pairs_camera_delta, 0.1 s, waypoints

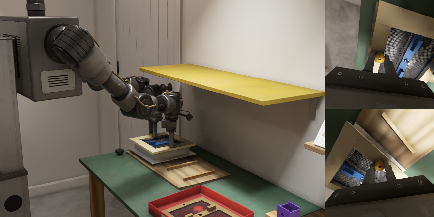R 40 161 1852, 0 97 24, -6 24 -97, 26. L -48 124 1999, 0 97 24, 52 20 -83, 25. Base. Camera 1456, 0 -97 -24

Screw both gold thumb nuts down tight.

R: position x=+0 y=+0 z=-1 rotation rx=+0.0 ry=+22.8 rz=+5.7 grip=-24 | L: position x=-1 y=+0 z=+0 rotation rx=+0.1 ry=+0.2 rz=+0.2 grip=-24 | base forward=+1 left=+0 turn_left=+0.0
